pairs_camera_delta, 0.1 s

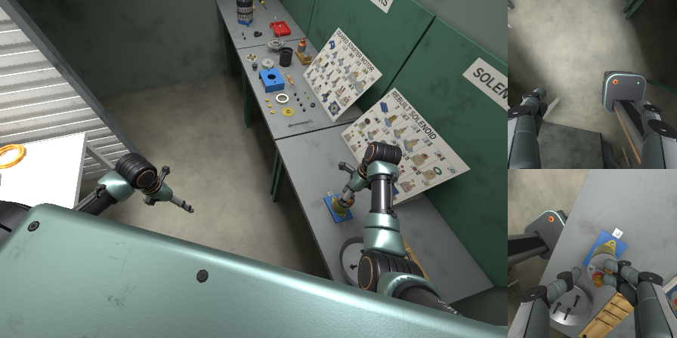R 339 99 775, -9 58 81, 65 -58 49, 31, tips 0 -25 146, 12 24 147, -12 23 146. L -288 122 717, 0 50 87, 97 21 -12, 126, tips 0 75 145, 12 -74 147, -12 -74 147. Base. Camera 1660, 0 -50 -86

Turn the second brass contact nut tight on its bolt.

R: position x=-6 y=-7 z=+6 rotation rx=-0.1 ry=+13.7 rz=+24.4 grip=+3 thumb thumb_x=+0 thumb_y=+0 thumb_z=+0 index index_x=+0 index_y=+5 index_z=+1 middle middle_x=+0 middle_y=+0 middle_z=+0 | L: position x=+0 y=+0 z=+0 rotation rx=+0.0 ry=+0.0 rz=+0.0 | base forward=+0 left=+0 turn_left=+0.0
